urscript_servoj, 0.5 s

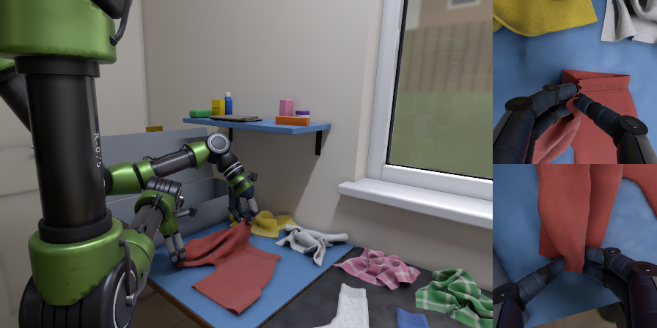R joints -41 -8 108 15 -53 144, 410 65 36, 25 3 -97, -36 -93 -12, 22, tips 0 -19 143, 12 20 145, -12 20 145. L joints -19 20 85 36 -80 106, 606 -24 98, 21 -4 -98, -1 -100 4, 0, tips 0 7 143, 12 -7 145, -12 -7 145. Torso joints 640. Base. Camera -52 -588 467, 74 64 -22, 65 -76 1
servoj([-0.7083, -0.1463, 1.8826, 0.2548, -0.9238, 2.5101]) # right
rq_move(210) # right
set_thumb([0.000, -0.019, 0.143]) # right
set_index([0.012, 0.020, 0.145]) # right
set_middle([-0.012, 0.020, 0.145]) # right
servoj([-0.3344, 0.3546, 1.4766, 0.6310, -1.4012, 1.8545]) # left
rq_move(255) # left
set_thumb([0.000, 0.007, 0.143]) # left
set_index([0.012, -0.007, 0.145]) # left
set_middle([-0.012, -0.007, 0.145]) # left
set_torso([0.640])
set_base([0.000, 0.000, 0.0000])

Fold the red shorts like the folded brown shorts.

rq_move(255) # right
set_thumb([0.000, 0.003, 0.134]) # right
set_index([0.012, 0.002, 0.139]) # right
set_middle([-0.012, 0.001, 0.139]) # right
set_thumb([0.000, -0.002, 0.139]) # left
set_index([0.012, 0.000, 0.142]) # left
set_middle([-0.012, 0.001, 0.142]) # left
set_base([0.000, 0.000, -0.0001])
